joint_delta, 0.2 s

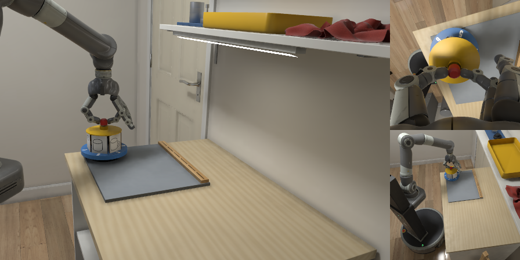R joints -16 18 -38 107 -6 70 19, 535 -136 150, 0 0 -100, 42 -91 0, 23, tips 0 -26 158, 30 96 175, 0 20 160, -30 103 173. Torso joints 628. Base. Camera -643 -797 541, 93 24 -29, 26 -96 5

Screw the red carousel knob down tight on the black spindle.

R459511451499514507740485t500503498i500499501m500494498r500505497 B500500500
